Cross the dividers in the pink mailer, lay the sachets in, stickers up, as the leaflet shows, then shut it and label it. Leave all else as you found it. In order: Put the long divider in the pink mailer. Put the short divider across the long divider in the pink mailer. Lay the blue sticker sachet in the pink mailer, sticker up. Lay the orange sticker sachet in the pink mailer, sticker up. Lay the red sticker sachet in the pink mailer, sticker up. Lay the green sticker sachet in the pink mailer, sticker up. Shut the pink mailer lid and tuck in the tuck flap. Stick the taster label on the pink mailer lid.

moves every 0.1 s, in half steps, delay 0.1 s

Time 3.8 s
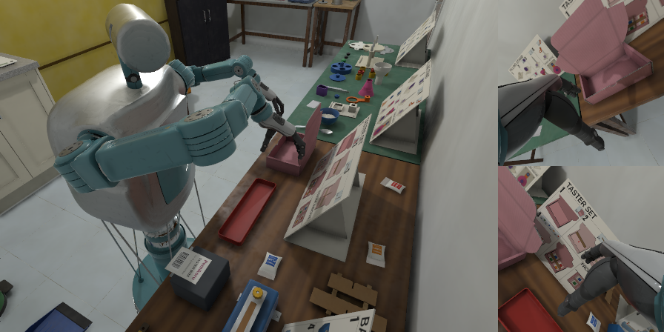C540 R520632428500600500597500476096t515488623i521606624m504606625e476573363 L513654522500600500403500524096t515512623i521394624m504394625e427626558

hold
B500500503
B500500512
B500500523
B500500535
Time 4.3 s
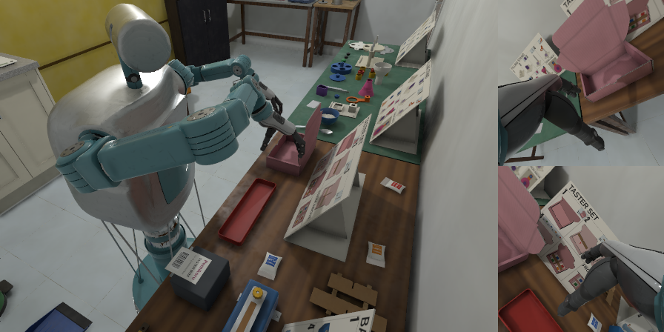C540 R520632430500600500598500478096t515488623i521606624m504606625e477573364 L511654525500600500402500521096t515512623i521394624m504394625e425626558

B500500546
B500500555
B500500563
B500500569
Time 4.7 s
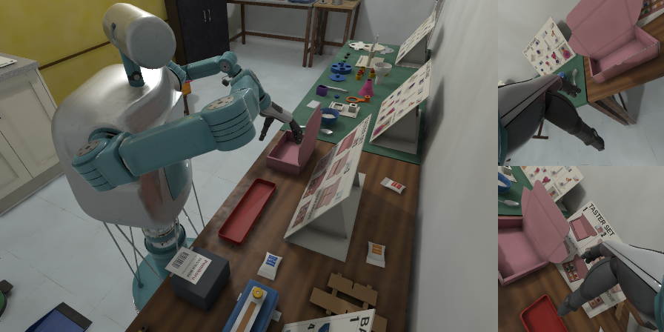C540 R519632448500600500600500493096t515488623i521606624m504606625e486573375 L497654540500600500400500507096t515512623i521394624m504394625e409626560

B500500574
B500500577
B500500578
B500500576
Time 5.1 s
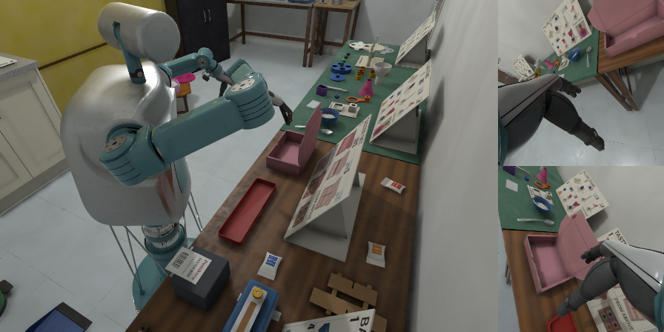C540 R513632474500600500599500515096t515488623i521606624m504606625e497573395 L470654558500600500401500484096t515512623i521394624m504394625e381626559

B500500574
B500500569
B500500563
B500500555
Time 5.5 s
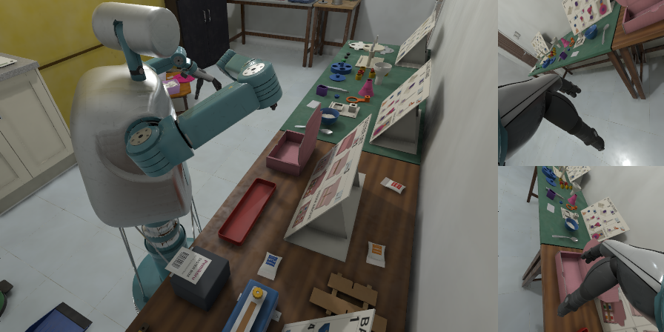C540 R502632497500600500593500537096t515488623i521606624m504606625e503573417 L442654570500600500407500463096t515512623i521394624m504394625e353626551

B500500547
B500500536
B500500525
B500500513
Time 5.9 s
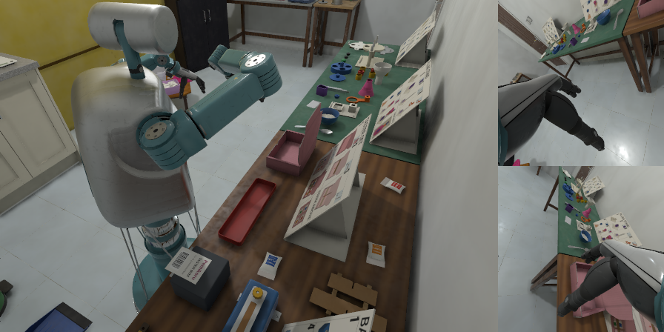C540 R493632510500600500587500548096t515488623i521606624m504606625e504573432 L423654574500600500413500451096t515512623i521394624m504394625e337626542

hold
hold
hold
hold
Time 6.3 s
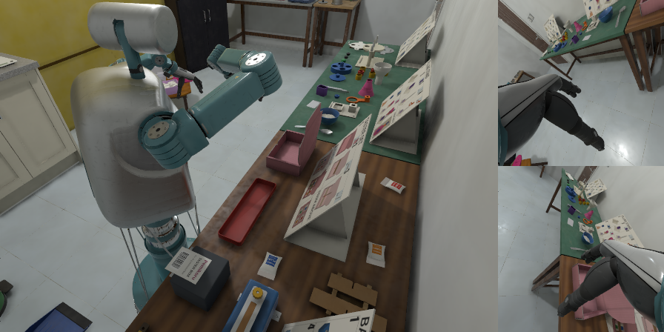C540 R492632511500600500587500550096t515488623i521606624m504606625e504573434 L422654575500600500413500450096t515512623i521394624m504394625e335626541

hold
R512504468502504500500t500505501i500495501m500494500
R529506435504510501500t500511501i500489501m500489500
R545502410503516503500t500511501i500488501m500488500
R556496399503520503500t500512500i500488500m500488500
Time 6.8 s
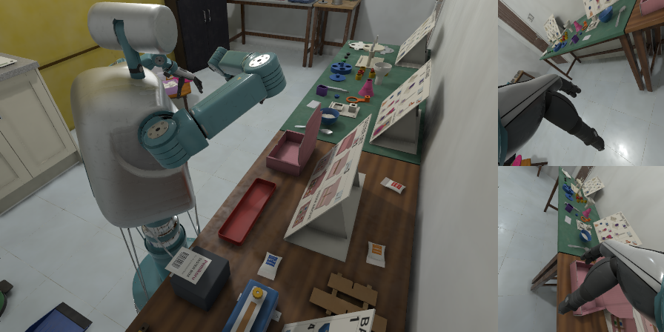C540 R494633505500600502588500547093t515493624i521600625m504601625e508572429 L421654575500600500413500450096t515512623i521394624m504394625e335626541

R564488394505522503500t500512500i500489500m500488500
R570480396505524503500t500512500i500489500m500488500
R573472399503528505500t500512500i500490500m500489500
R574468401503528505500t500510500i500495500m500497500
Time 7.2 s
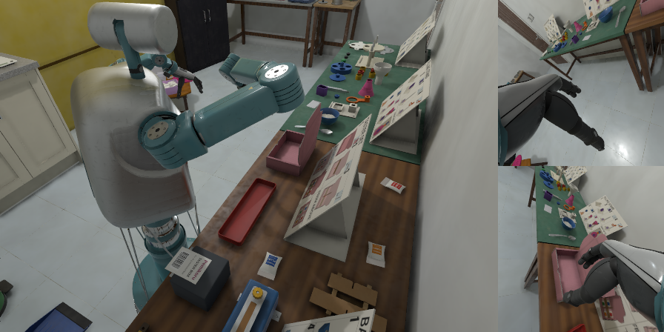C540 R507631484498600506594500533063t515508624i521585626m504586625e517571407 L421654575500600500413500450096t515512623i521394624m504394625e335626541

R576462404503530505500t499500500i500499500m500499500
R575460406503532505500t500499500i500499500m500499500
R577458408503532505500t501512498i500489499m500493499e489494406
R578458410503534505500t500501500i500498500m500498500
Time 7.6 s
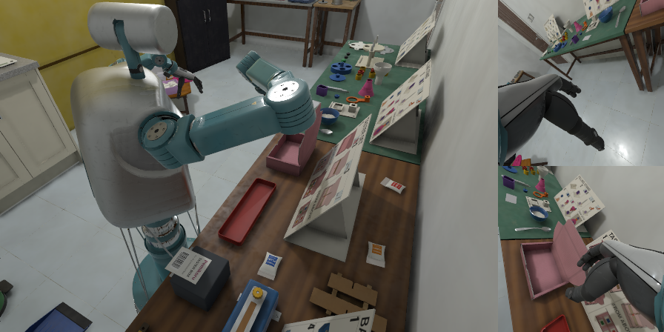C540 R523623463496599510599503512053t515513624i521580626m504581625e518571385 L422654575500600500413500450096t515512623i521394624m504394625e335626541

R578456410504536507500t500508499i500495499m500497499
R577456408504536507500t500495500i500504500m500501500
R577460406503538505500t500497500i500503500
R575464406501540504500
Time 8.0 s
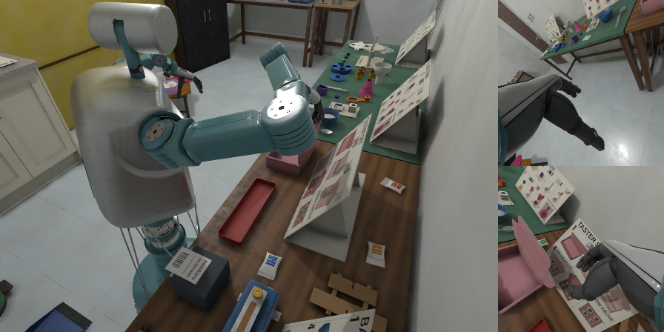C540 R539614445494599515599508487041t515520624i521574625m504577625e515572368 L421654575500600500413500450096t515512623i521394624m504394625e335626541

R574470403500540506500
R572478401502540507500e483502463
R571488396502542507500e486506467
R568496393500544506500e488510472
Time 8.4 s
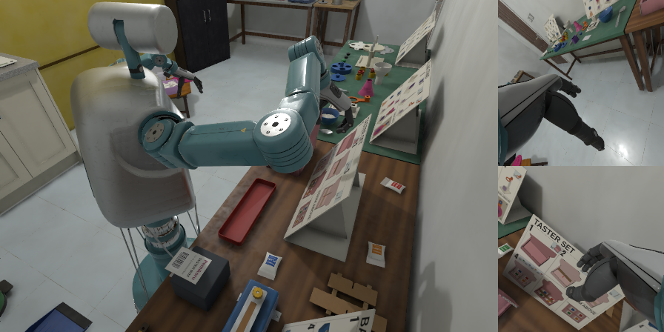C540 R555608424494598518590514459047t515516624i521578625m504578625e512574358 L421654575500600500413500450096t515512623i521394624m504394625e335626541

R564508392500544506500
R558518391500544506500
R553532389499546506500
R548540390499546504500
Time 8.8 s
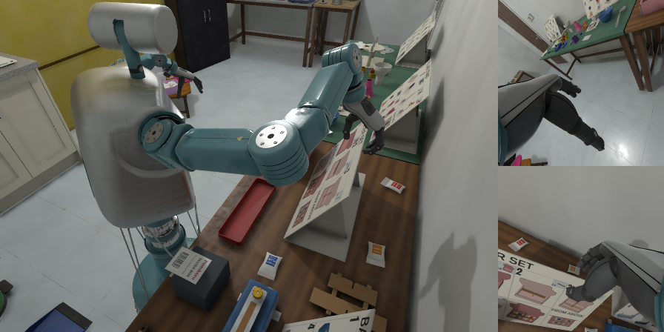C540 R569609402494597522572519433047t515516624i521578625m504578625e509577353 L421654575500600500413500450096t515512623i521394624m504394625e335626541

R539552392499546504500
R533560395499546506500
R520570398499546506500
R508574401499546504500
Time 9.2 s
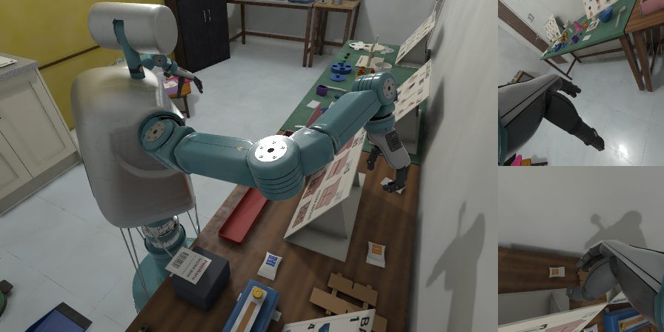C540 R577619379497597523545522413047t515516624i521578625m504578625e508582349 L421654575500600500413500450096t515512623i521394624m504394625e335626541

R491578405499546504500
R474578407499546504500
R456576411499546504500
R443572414499544504500
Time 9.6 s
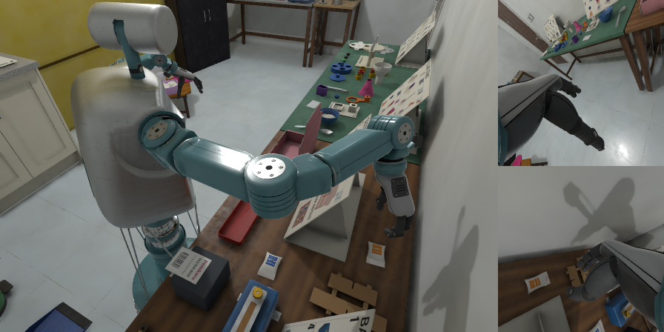C540 R576635359502597523513522403047t515516624i521578625m504578625e505589343 L422654575500600500413500450096t515512623i521394624m504394625e335626541

R432566419499544506500
R427564422499542504500
R427570430499540504500
R431576437499538504500
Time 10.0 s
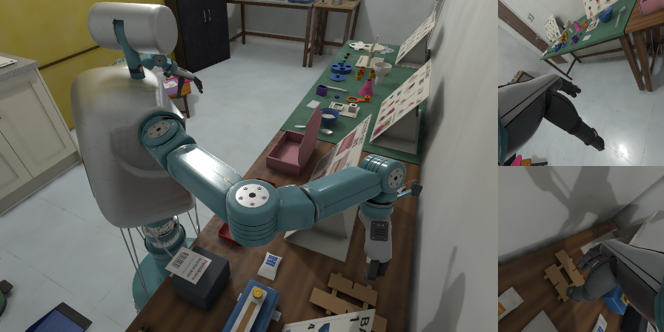C540 R563649341506598521481522404047t515516624i521578625m504578625e496595333 L422654575500600500413500450096t515512623i521394624m504394625e335626541

R448578454499534504500
R466576471500528502500
R483568487500516502500
R495556497500506500500
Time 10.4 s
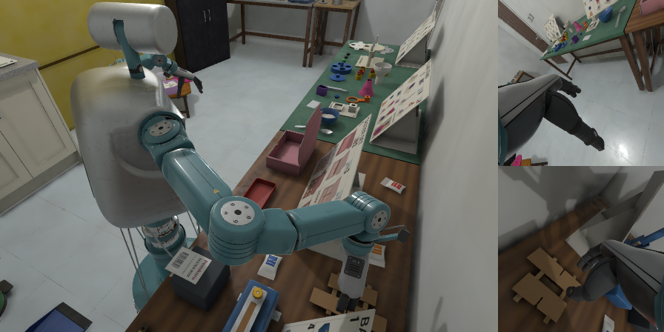C540 R552666331509598518458521412047t515516624i521578625m504578625e489599328 L421654575500600500413500450096t515512623i521394624m504394625e335626541

R500534500500502500500
hold
hold
hold
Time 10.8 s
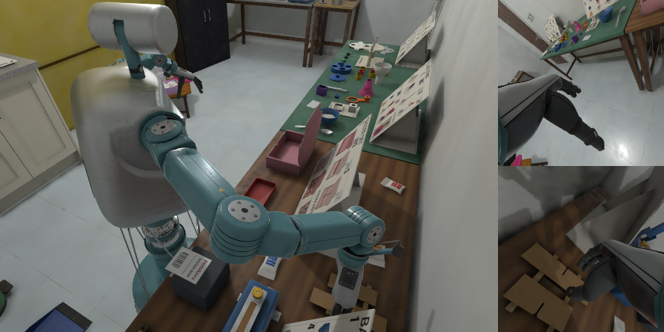C540 R551673330509598518455520413047t515516624i521578625m504578625e491599329 L422654575500600500413500450096t515512623i521394624m504394625e335626541

hold
R502510500
R501522502
R503530503
R503532503
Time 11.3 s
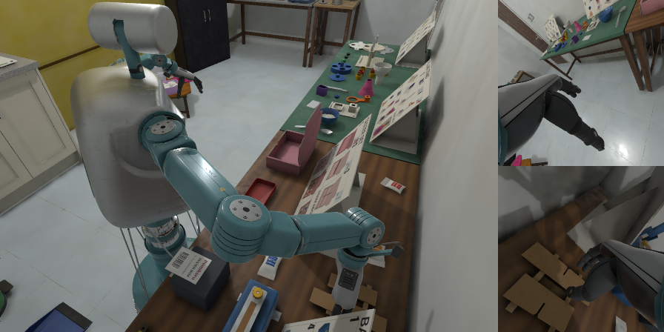C540 R551675330509598518455520413047t515516624i521578625m504578625e492599329 L421654575500600500413500450096t515512623i521394624m504394625e335626541

R502530500
R500526500500498500500
R500520500
R500514500
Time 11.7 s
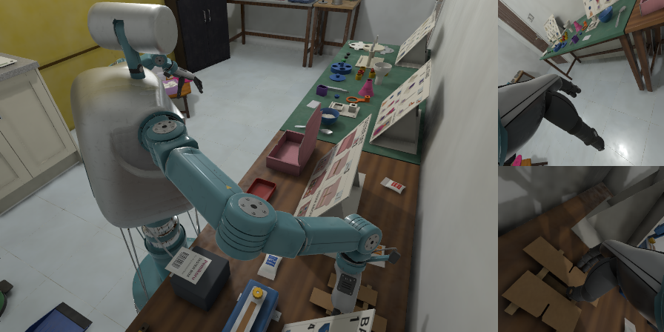C540 R552682331509598518455520413047t515516624i521578625m504578625e494600331 L422654575500600500413500450096t515512623i521394624m504394625e335626541

R500508500
hold
R500504500500500500500
hold
hold
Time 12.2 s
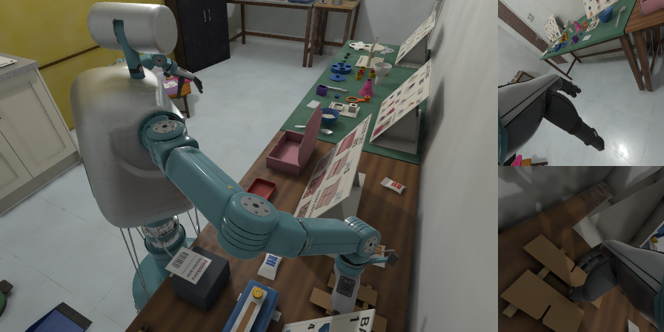C540 R552683331509598518455520413047t515516624i521577625m504578625e495600332 L421654575500600500413500450096t515512623i521394624m504394625e335626541

R500502502t500505500i500495500m500495500
Rt500511500i500490500m500489500
Rt500512500i500489500m500489500
Rt500502500i500499500m500499500
Rt501516496i500490498m500496499
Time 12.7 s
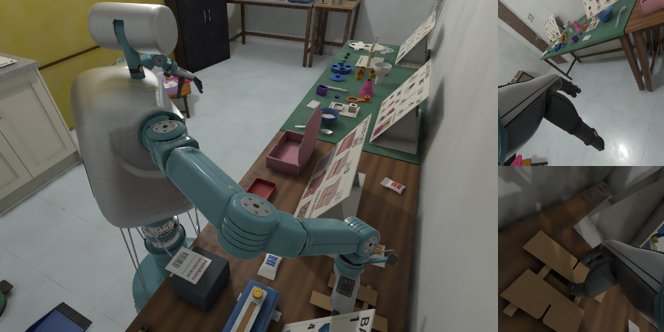C540 R552684331509598518456520413027t515526624i521568625m504568625e495600332 L422654575500600500413500450096t515512623i521394624m504394625e335626541

Rt503530489i499481494m500490497
Rt504536484i499475491m500486495
Rt499490503i500505502m500501501
Rt499489505i500504502m500503502
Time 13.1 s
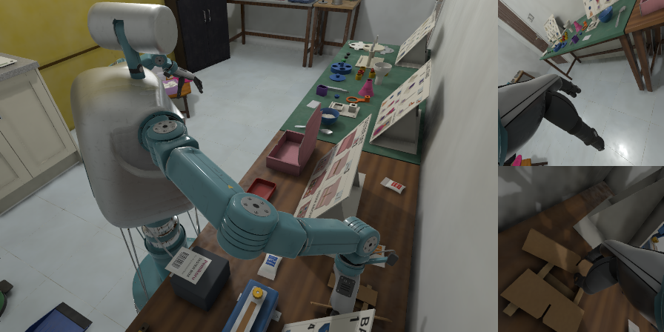C540 R552684331509598518456520413000t516546618i520557622m504561623e495600332 L421654575500600500413500450096t515512623i521394624m504394625e335626541

Rt500500501i500496499m500499501
Rt500492502i501503501m500500501
R500498500t500493502m500501501
Rm500502501
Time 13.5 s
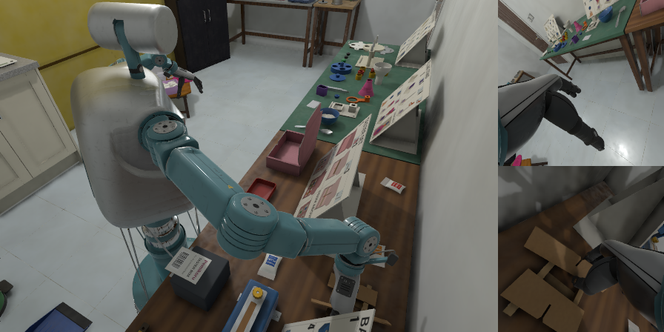C540 R552684331509598518456520413010t516536622i521559624m504563625e495600332 L421654575500600500413500450096t515512623i521394624m504394625e335626541

Ri500503501
hold
hold
R500498500
R500498498
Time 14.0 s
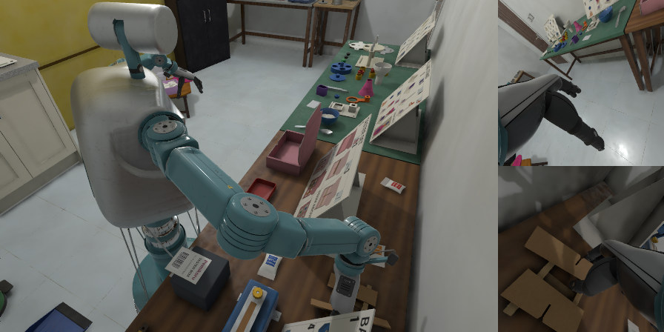C540 R552683331509598518456520413020t515529624i521564625m504564625e494600332 L421654575500600500413500450096t515512623i521394624m504394625e335626541

R500498498
R500498500
R500498500
R500496500
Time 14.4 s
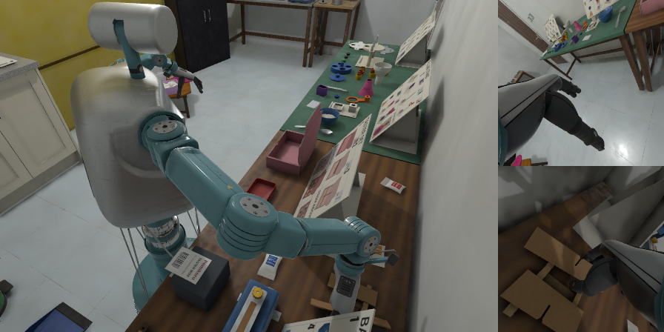C540 R552683331509598518456520413020t515529624i521564625m504564625e494600331 L421654575500600500413500450096t515512623i521394624m504394625e335626541

hold
hold
hold
R500490502502500499500t500505500i500496500m500496500
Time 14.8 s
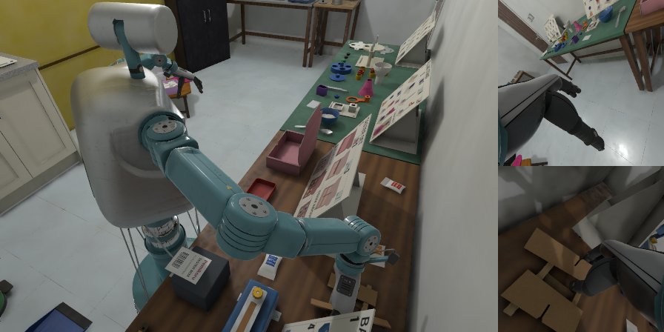C540 R552682331509598518456520413020t515529624i521564625m504564625e494600331 L421654575500600500413500450096t515512623i521394624m504394625e335626541

R501482502507500496500t500506500i500495500m500495500
R501480502510500494500i500495500m500495500
R501482504509500496500t500504499i500497499m500498499
R503484505509500496500t501512496i499492497m500496498
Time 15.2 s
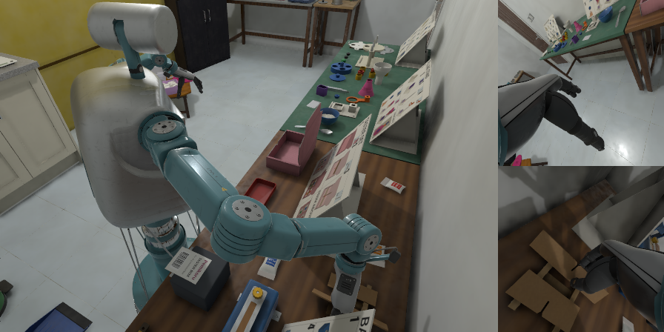C540 R552679331512597523456526414010t516535624i521560625m504559625e492600329 L421654575500600500413500450096t515512623i521394624m504394625e335626541

R505486505509500496500t500502499i500498499m500499499
R503488505507500496500t500506498i500496499m500497499
R501490504505500497500t501509497i500493498m500496499
Rt501512496
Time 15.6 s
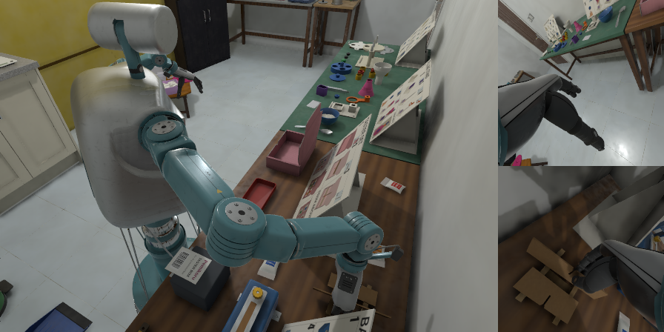C540 R553676333515595528457532415001t516540623i521556624m504557624e489599328 L421654575500600500413500450096t515512623i521394624m504394625e335626541

Rt501509497
Rt501507498i499495499
Rt500503499i500497499m500499500
Rt500501500i500499500
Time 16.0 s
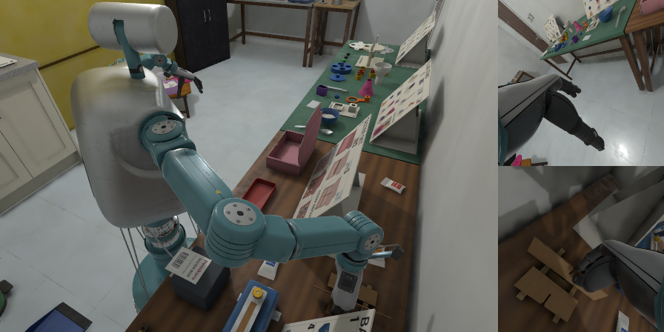C540 R553676333515595529457532416000t516541623i521555624m504556624e489599328 L421654575500600500413500450096t515512623i521394624m504394625e335626541

Rt500504499i500497499
hold
Rt501506498i500495498m500498499
Rm500497499
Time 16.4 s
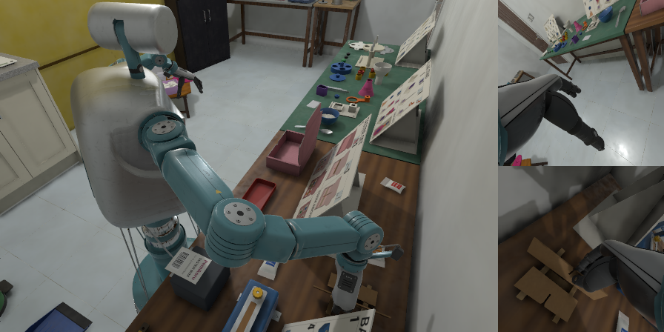C540 R553676333515595529457532416000t516541623i521555625m504556625e489599328 L421654575500600500413500450096t515512623i521394624m504394625e335626541

hold
Rt500506498
hold
R500496500
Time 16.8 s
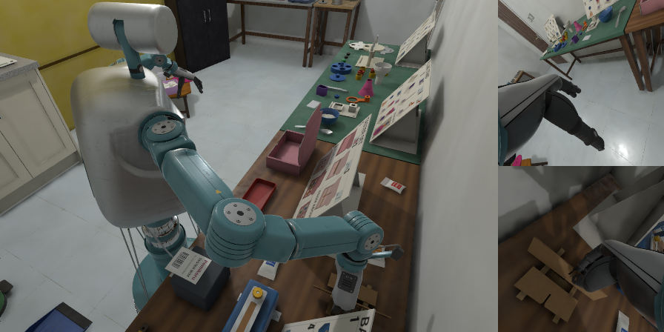C540 R553676333515595529457532416000t516541623i521555624m504555624e489599328 L421654575500600500413500450096t515512623i521394624m504394625e335626541

R500478500
R503458503502500500500
R519438513506492501500
R539428526510484501500
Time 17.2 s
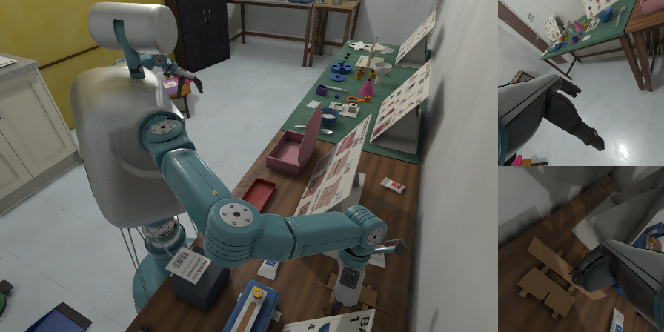C540 R553670333514594530458533416000t516541623i521555624m504555624e488599327 L421654575500600500413500450096t515512623i521394624m504394625e335626541

R556418539509474496500
R564412547504468493500
R565410553499464487500
R564410557496464484500
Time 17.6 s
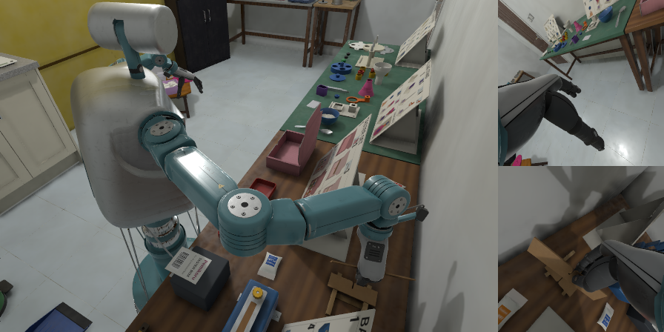C540 R565652342511592537476538411000t516541623i521554624m504555624e494597331 L421654575500600500413500450096t515512623i521394624m504394625e335626541

R559408560494464482500
R554406563492464482500
R549408568490464481500e529468532 Le500500500
R541410574490466483500
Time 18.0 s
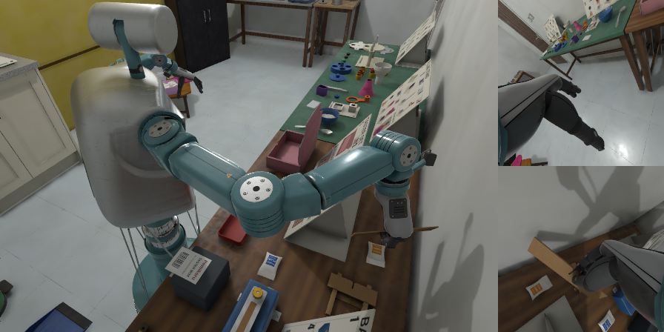C540 R577633355513593536505535407000t516541623i521554624m504555624e501593337 L421654575500600500413500450096t515512623i521394624m504394625e335626541

R533412583490468483500
R525418589490468483500
R515424597491468485500
R507432603493470488500
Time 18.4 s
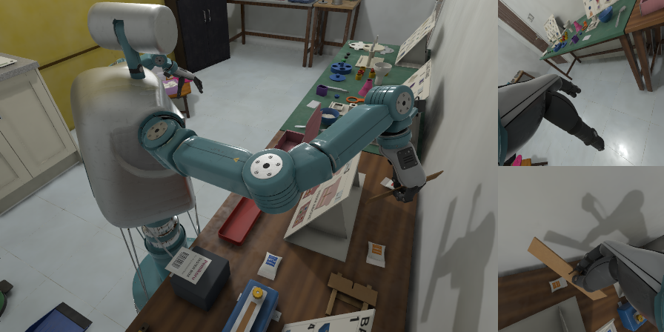C540 R584615372516593532531526409000t516541623i521554624m504555624e506586345 L422654575500600500413500450096t515512623i521394624m504394625e335626541

R495442608494472492500
R486450612495474495500
R477460614499476498500e517470546
R469468614498476500500e515468547
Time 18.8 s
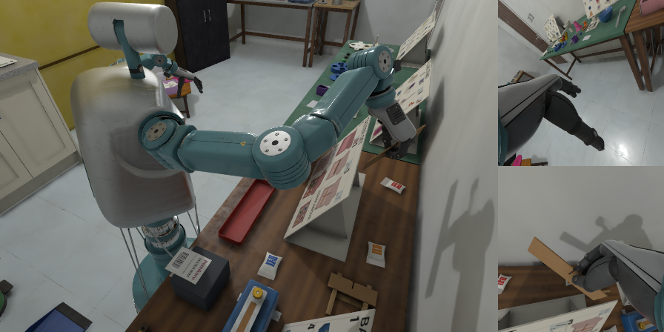C540 R582603395515594531550520416000t516541623i521554624m504555624e511580354 L422654575500600500413500450096t515512623i521394624m504394625e335626541

R461478614498476501500
R455488614497476505500
R449496613498478508500
R444502610498480508500e510472558
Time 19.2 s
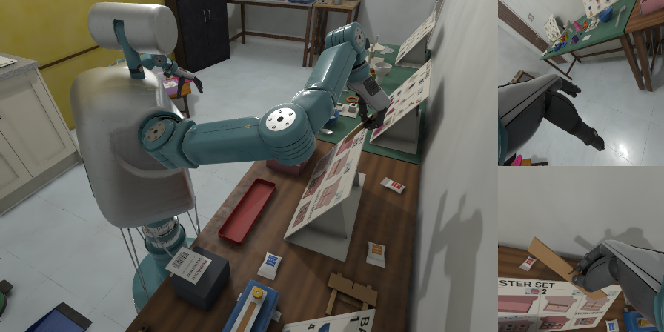C540 R573599419507595531563519425000t516541623i521554624m504555624e515574365 L421654575500600500413500450096t515512623i521394624m504394625e335626541

R440510607496480509500e500460556
R435516603495480511500e499460562
R431522600493482511500e500472564
R432528598493482511500e499476570
